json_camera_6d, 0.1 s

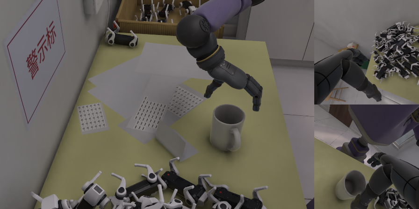R 179 -11 915, 3 78 63, 93 21 -30, 83, tips 17 -19 100, 26 100 102, 7 100 102. L 280 75 504, -2 77 64, 77 -40 50, 83, tips 17 11 104, 26 -92 107, 7 -92 107. Camera 716, 2 -77 -64
{"right": {"position": [0.179, -0.011, 0.915], "rotation": [0.367, -0.597, 0.714, 0.930, 0.208, -0.304], "gripper": 0.083, "thumb": [0.017, -0.019, 0.100], "index": [0.026, 0.100, 0.102], "middle": [0.007, 0.100, 0.102]}, "left": {"position": [0.280, 0.075, 0.504], "rotation": [-0.642, -0.499, 0.582, 0.767, -0.402, 0.501], "gripper": 0.083, "thumb": [0.017, 0.011, 0.104], "index": [0.026, -0.092, 0.107], "middle": [0.007, -0.092, 0.107]}}

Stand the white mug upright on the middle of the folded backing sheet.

{"right": {"position": [0.178, -0.001, 0.927], "rotation": [0.359, -0.599, 0.716, 0.933, 0.202, -0.298], "gripper": 0.083, "thumb": [0.016, -0.019, 0.100], "index": [0.026, 0.100, 0.102], "middle": [0.007, 0.100, 0.102]}, "left": {"position": [0.280, 0.075, 0.504], "rotation": [-0.642, -0.500, 0.581, 0.766, -0.401, 0.502], "gripper": 0.083, "thumb": [0.017, 0.011, 0.104], "index": [0.026, -0.092, 0.107], "middle": [0.007, -0.092, 0.107]}}
